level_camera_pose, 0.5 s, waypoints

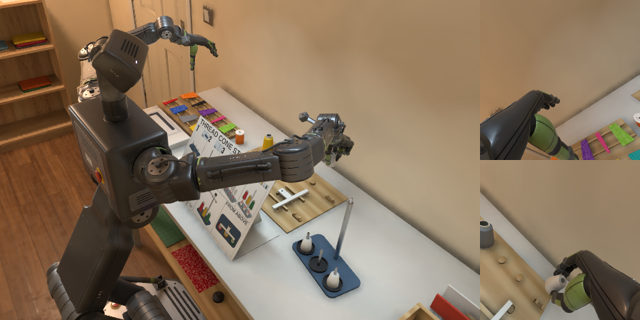R 340 834 1095, -1 100 0, 68 0 73, 24, tips 15 26 124, 24 66 126, 6 63 125, -10 43 56, -22 42 50. L -130 677 1528, 21 96 16, -77 26 -58, 96, tips 15 12 123, 21 -106 124, 4 -106 125, -13 -107 122, -28 -104 102. Base. Camera 1008, 2 61 79, 100 -2 0
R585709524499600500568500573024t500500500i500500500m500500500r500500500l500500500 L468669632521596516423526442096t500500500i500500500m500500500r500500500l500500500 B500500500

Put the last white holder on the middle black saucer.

R584709525500600500568500573010t501509498i499494498m500496499l501500500 L467670634521596516423526442096 B499495488
